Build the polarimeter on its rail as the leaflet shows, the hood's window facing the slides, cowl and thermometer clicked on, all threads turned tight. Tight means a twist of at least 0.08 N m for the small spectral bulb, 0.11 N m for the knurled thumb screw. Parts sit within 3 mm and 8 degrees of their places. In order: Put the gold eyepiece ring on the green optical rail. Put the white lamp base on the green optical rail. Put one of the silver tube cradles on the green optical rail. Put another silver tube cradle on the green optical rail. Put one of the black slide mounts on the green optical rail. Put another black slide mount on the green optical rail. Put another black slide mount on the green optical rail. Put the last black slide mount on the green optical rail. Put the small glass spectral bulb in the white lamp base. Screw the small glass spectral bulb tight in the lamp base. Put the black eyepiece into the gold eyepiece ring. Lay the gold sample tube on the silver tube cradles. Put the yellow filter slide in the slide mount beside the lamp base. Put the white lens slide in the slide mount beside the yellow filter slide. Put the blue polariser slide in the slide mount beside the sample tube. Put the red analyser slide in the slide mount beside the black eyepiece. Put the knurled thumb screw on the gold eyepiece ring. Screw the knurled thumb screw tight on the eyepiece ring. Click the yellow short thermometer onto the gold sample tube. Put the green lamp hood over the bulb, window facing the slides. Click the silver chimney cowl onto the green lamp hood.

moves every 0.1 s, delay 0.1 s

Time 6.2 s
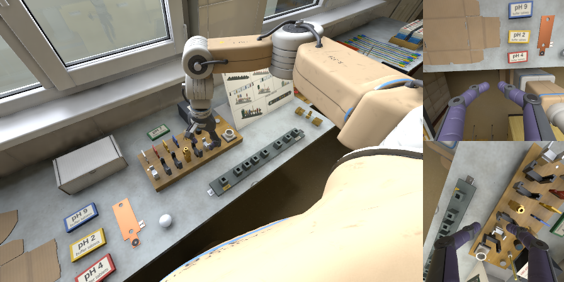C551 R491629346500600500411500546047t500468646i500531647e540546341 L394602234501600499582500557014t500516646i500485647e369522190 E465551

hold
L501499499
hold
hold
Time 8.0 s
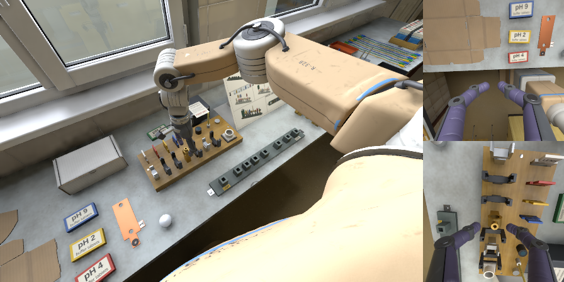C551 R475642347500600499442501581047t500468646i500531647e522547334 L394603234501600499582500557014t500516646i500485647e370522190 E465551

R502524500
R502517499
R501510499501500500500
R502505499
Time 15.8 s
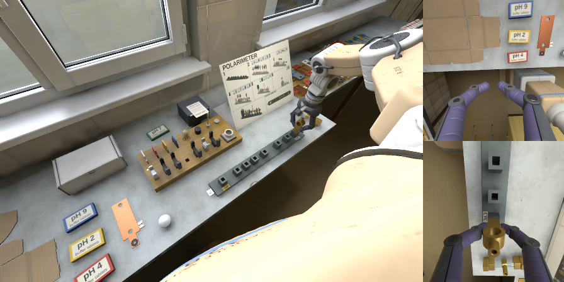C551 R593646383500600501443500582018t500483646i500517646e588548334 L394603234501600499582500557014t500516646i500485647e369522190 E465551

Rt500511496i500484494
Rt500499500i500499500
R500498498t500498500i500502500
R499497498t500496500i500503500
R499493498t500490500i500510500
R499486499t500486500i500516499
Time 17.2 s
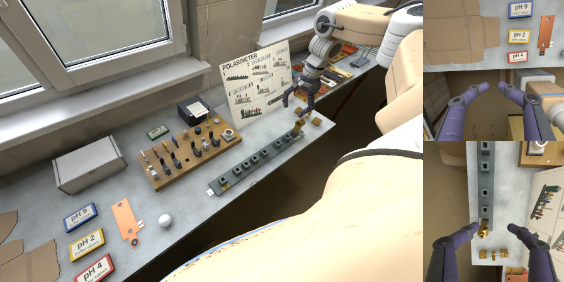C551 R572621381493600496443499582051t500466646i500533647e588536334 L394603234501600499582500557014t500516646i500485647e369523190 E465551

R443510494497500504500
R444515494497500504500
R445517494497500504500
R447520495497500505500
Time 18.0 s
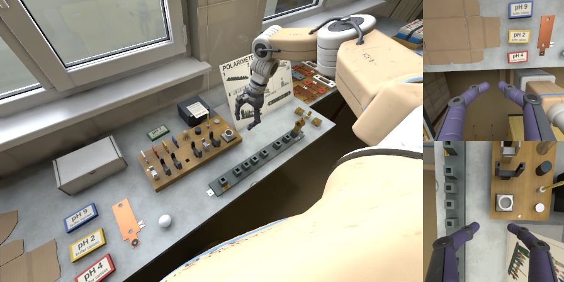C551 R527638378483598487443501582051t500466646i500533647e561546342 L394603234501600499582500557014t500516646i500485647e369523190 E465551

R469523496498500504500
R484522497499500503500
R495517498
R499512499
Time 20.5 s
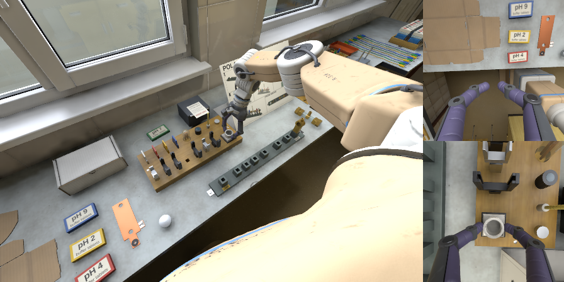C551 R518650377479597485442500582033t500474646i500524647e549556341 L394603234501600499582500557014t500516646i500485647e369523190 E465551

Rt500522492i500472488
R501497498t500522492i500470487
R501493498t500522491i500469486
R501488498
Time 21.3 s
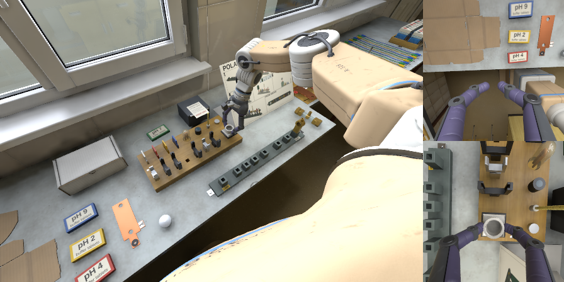C551 R518639376479597486443500582031t500477645i500524646e557548342 L394603234501600499582500557014t500516646i500485647e369523189 E465551

R496462469e533480499
R494465460e531482497
R493471452e528488494
R492478449e521495495
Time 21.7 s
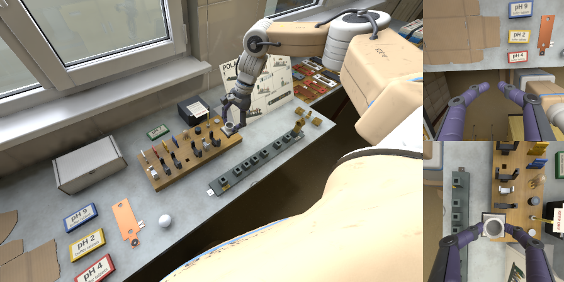C551 R515624361479597486443499582031t500477645i500524646e572541341 L394603234501600499582500557014t500516646i500485647e369522190 E465551

R492488447e515498495
R492498447
R491508446
R492517449
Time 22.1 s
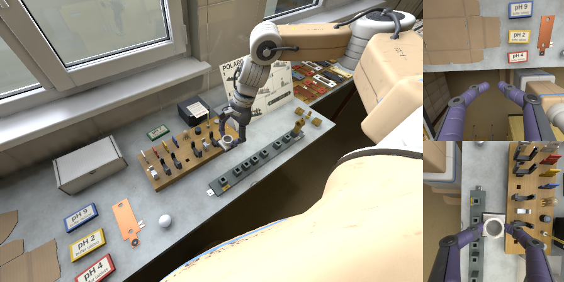C551 R511624337479597486443499582031t500477645i500524646e577542339 L394603234501600499582500557014t500516646i500485647e369523190 E465551

R493521454
R495522462
R497522475
R499520488
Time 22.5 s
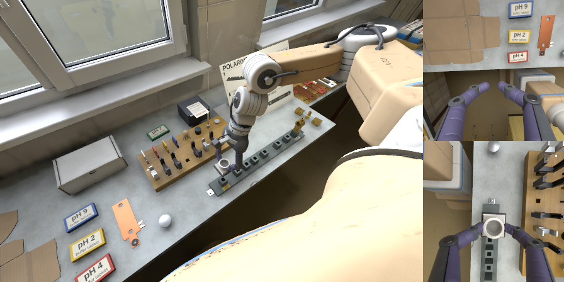C551 R509633325479597486443500582031t500477645i500524646e575548340 L394603234501600499582500557014t500516646i500485647e369523190 E465551

R500515496
R501510498
R501505499
hold
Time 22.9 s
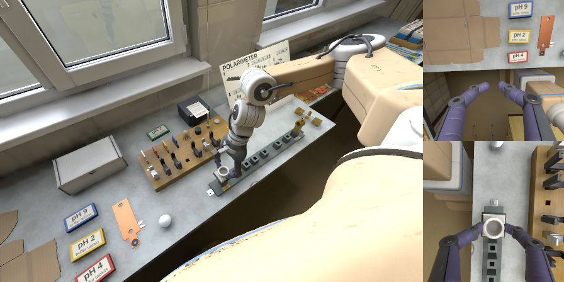C551 R509638324479597485442500582031t500477645i500524646e574551339 L394603234501600499582500557014t500516646i500485647e369523190 E465551

hold
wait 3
R500498501
hold
hold
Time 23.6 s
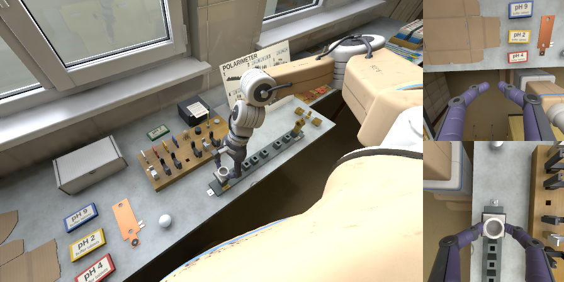C551 R509638324479597485442500582031t500477645i500524646e574551339 L394603234501600499582500557014t500516646i500485647e369523190 E465551

hold
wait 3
R502501499
R503503499501499500500
R503505499
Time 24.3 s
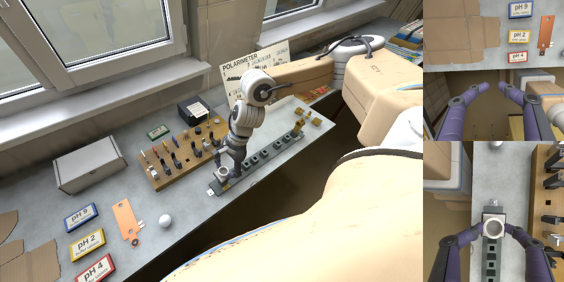C551 R510639324479597485442500582031t500477645i500524646e574552339 L394603234501600499582500557014t500516646i500485647e369523190 E465551

R502506499
R501509499
R501511499
R500512499
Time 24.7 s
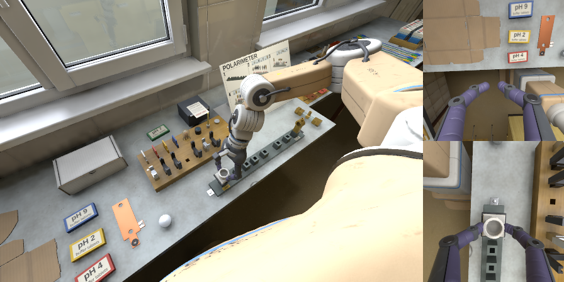C551 R510644324479597486442499581031t500477645i500524646e574554339 L394603234501600499582500557014t500516646i500485647e369523190 E465551

R501512499
R501507499
hold
hold
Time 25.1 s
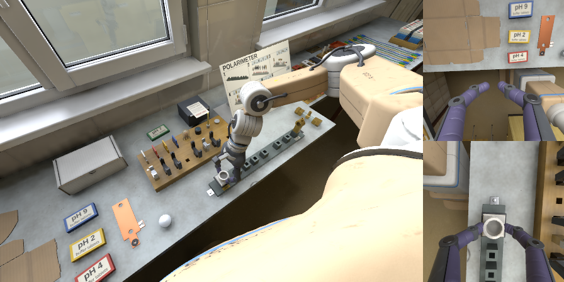C551 R510647324479597486442499581032t500476646i500524646e573556339 L394603234501600499582500557014t500516646i500485647e369523190 E465551

Rt500516495i500475491
R500499499t500505499i500491498
Rt500499500i500501500
R501498499t500497500i500503500
R501495499t500496500i500505500
R500489499t500489500i500510500
R499480502501500499500t500492500
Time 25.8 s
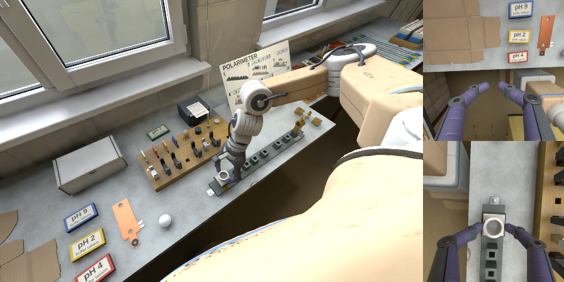C551 R510645324479597486442499581043t500470646i500530647e573555339 L394603234501600499582500557014t500516646i500485647e369523190 E465551

R496473509502500498500i500505500e491481506
R489473521503500496500e480480508
R483476534504500494500
R478480542504501493500
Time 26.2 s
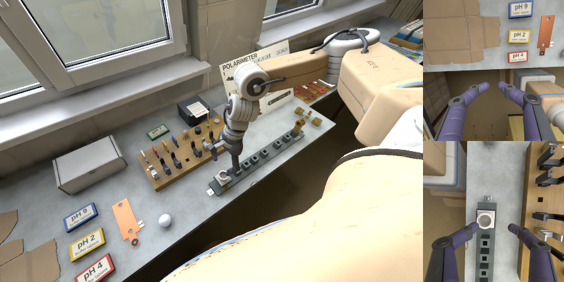C551 R505635333484598490442499581053t500465646i500535647e567547342 L394603234501600499582500557014t500516646i500485647e369522190 E465551

R478486544505501492500
R478493545505500492500e451485502
R478501544505500493500e448486498
R482512536505500494500
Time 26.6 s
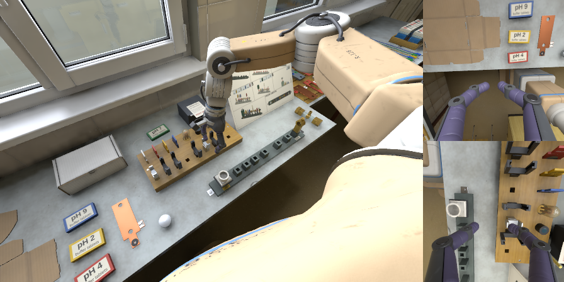C551 R497631352495600495442501582053t500465646i500535647e548541342 L394602234501600499582500557014t500516646i500485647e369522190 E465551

R488522526505500495500
R495526513504500497500
R499523504
R502518499
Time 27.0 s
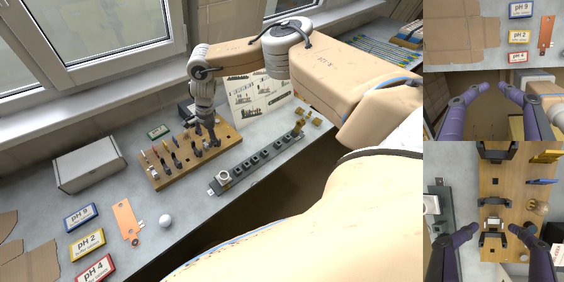C551 R493641360500600499442501582053t500465646i500535647e537547340 L394603234501600499582500557014t500516646i500485647e370522190 E465551

R502511499
R501505499
hold
hold
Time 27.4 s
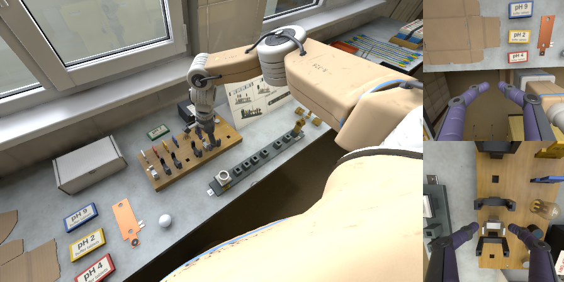C551 R493645360500600500442500582053t500465646i500535647e536549340 L394603234501600499582500557014t500516646i500485647e369522190 E465551

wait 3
R502499499
hold
R502499499
hold
hold
R502501499t500504500i500495500
R502502500
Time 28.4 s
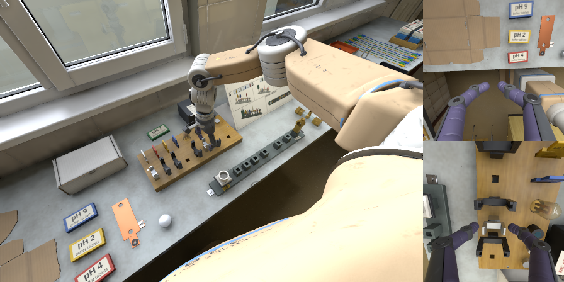C551 R493645360500600500442500582053t500465646i500535647e537549340 L394603234501600499582500557014t500516646i500485647e369522190 E465551

R502501500500500499500t500505500i500495500
Rt500504500i500495500
Rt500504500i500495500
Rt500504500i500495500
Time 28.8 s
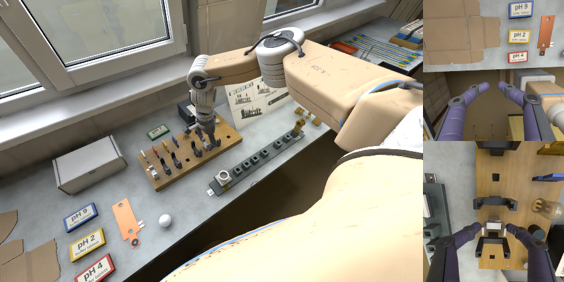C551 R494646360501600500442501582041t500471646i500528647e536549340 L394603234501600499582500557014t500516646i500485647e369522190 E465551

Rt500504500i500495500
Ri500494498
Rt500511497i500482494
R501498499t500519493i500471488
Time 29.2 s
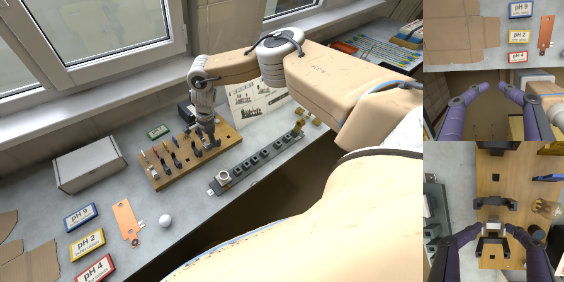C551 R494646360501600500442501582036t500473646i500526647e536549340 L394603234501600499582500557014t500516646i500485647e369522190 E465551

R501494499t500522491i500469487
R501487499t500522492i500469487
R501478499
R502470499
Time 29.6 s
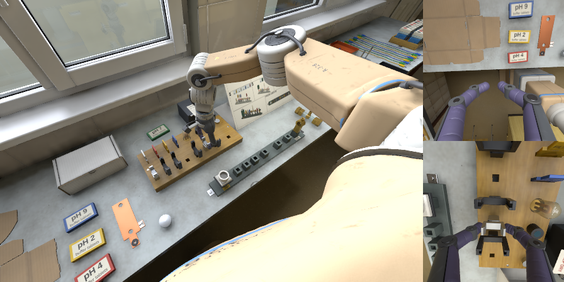C551 R493642360501600500442500582034t500474645i500525646e537547340 L394603234501600499582500557014t500516646i500485647e369522190 E465551

R505459500e508473502
R509453500e510465503
R519452500e519459502
R530456501e527461500
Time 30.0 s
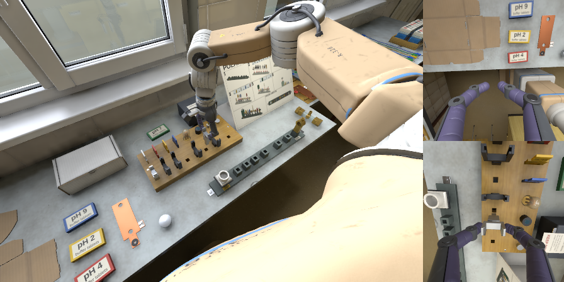C551 R496625360500600500442500582034t500474645i500525646e544533341 L394603234501600499582500557014t500516646i500485647e369522190 E465551

R542466502e536470499
R551477503e544484499
R555490504e548496498
R556499504e547500495
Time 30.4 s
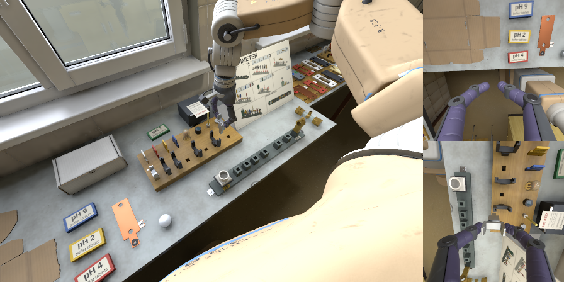C551 R514613361500600500442500582034t500474645i500525646e563525341 L394603234501600499582500557014t500516646i500485647e369522190 E465551

R556504504
R557507503500500500500
R555511503
R554514503
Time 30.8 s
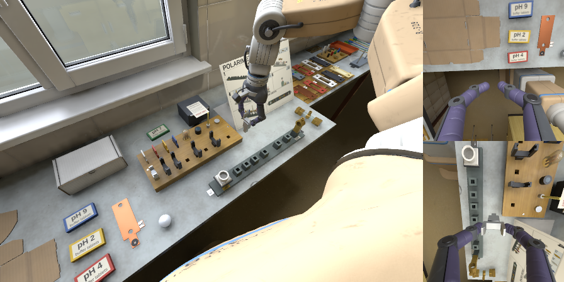C551 R537616363499600500442500582034t500474645i500525646e582528336 L394603234501600499582500557014t500516646i500485647e369522190 E465551

R554516503
R553517503
R548517503
R543518502
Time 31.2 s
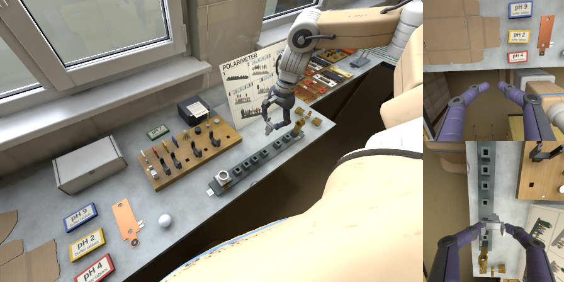C551 R559623365499600500442500582034t500474645i500525646e596534330 L394603234501600499582500557014t500516646i500485647e369522190 E465551

R529518501
R515518500
R504515499
R500510499
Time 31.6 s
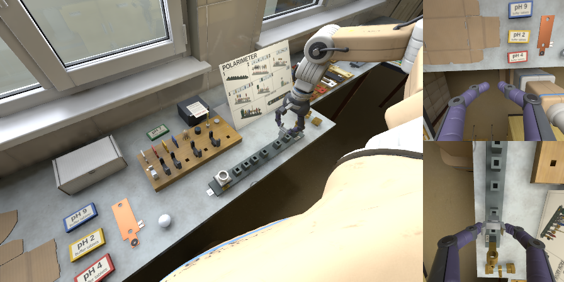C551 R570633366500600500442500582034t500474645i500525646e598537328 L394603234501600499582500557014t500516646i500485647e369522190 E465551

R499504499
R500500498
hold
hold
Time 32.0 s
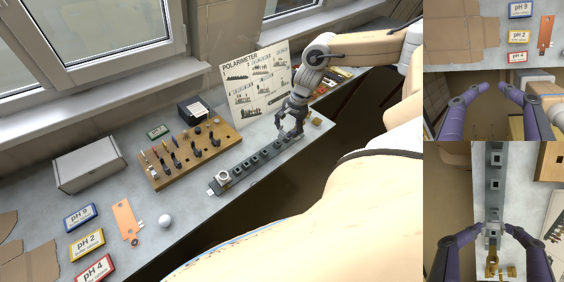C551 R570634366500600500442500582034t500474645i500525646e598538328 L394603234501600499582500557014t500516646i500485647e369522190 E465551

hold
hold
R499498499
R498497499
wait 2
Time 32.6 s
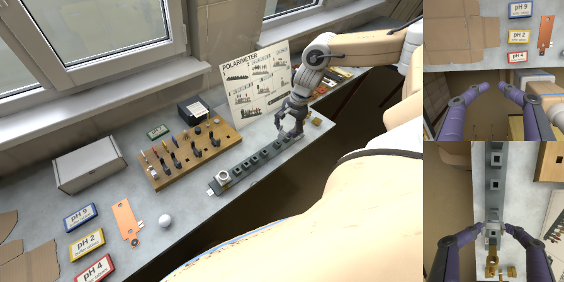C551 R569634366500600500442500582034t500475645i500525646e598538328 L394603234501600499582500557014t500516646i500485647e369522190 E465551

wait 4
R500501500500500499500
R500503500
R500504500500500499500
R500506499e495506503
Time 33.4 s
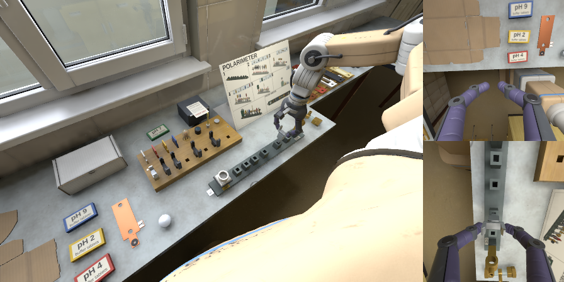C551 R569636366501600500442501582034t500475645i500525646e597538329 L394603234501600499582500557014t500516646i500485647e369522190 E465551

R500509499e496508503
R501511498e497508503
R500512498
R500511498
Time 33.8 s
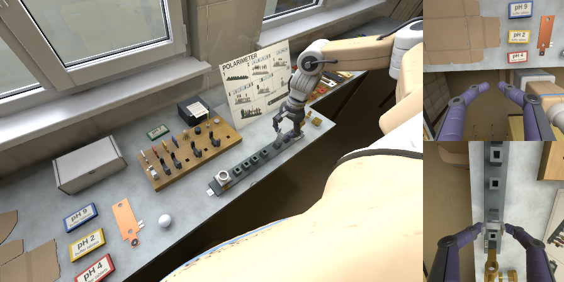C551 R569641366501600500442501582034t500475645i500525646e596541330 L394603234501600499582500557014t500516646i500485647e369522190 E465551

R500506499
R500501499500500500500
hold
hold
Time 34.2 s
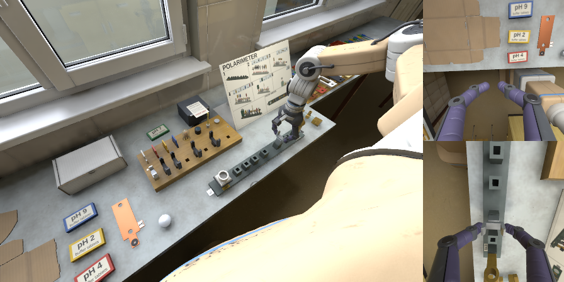C551 R569642366501600499443501582034t500475645i500525646e595542331 L394603234501600499582500557014t500516646i500485647e369522190 E465551

R500499499t500511497i500484496
R500498499t500500501i500499500
Rt500498500i500502500
R500498499t500496500i500504500
R500494498t500492500i500508500
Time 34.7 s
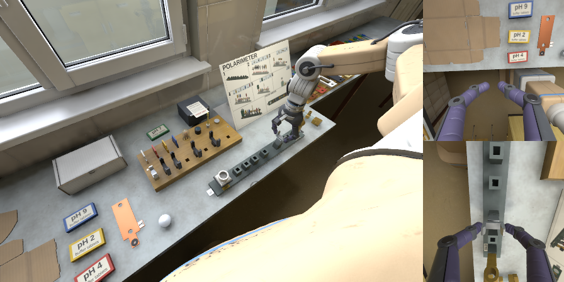C551 R569642366501600499443501582038t500472646i500527646e595542331 L394603234501600499582500557014t500516646i500485647e369522190 E465551

R499487498t500492500i500508500
R496476497t500495500
R489469496499500501500t500499500
R473473490498500502500
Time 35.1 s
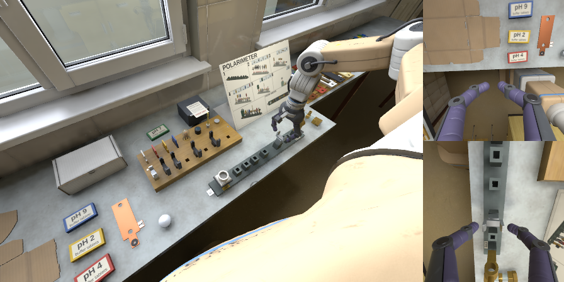C551 R568636366501600500442501582054t500464646i500534646e597539329 L394603234501600499582500557014t500516646i500485647e369522190 E465551

R458482485498500502500
R449488483499500502500
R446491482499500502500e472494515
R446492481e469493517
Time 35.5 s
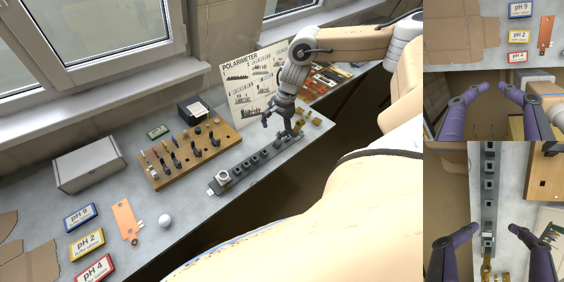C551 R548629360498600498442501582054t500465646i500535646e589537334 L394603234501600499582500557014t500516646i500485647e369522190 E465551

R446493481499500502500e466493516
R447493482498500502500
R447493482498500502500
R447494482499500502500
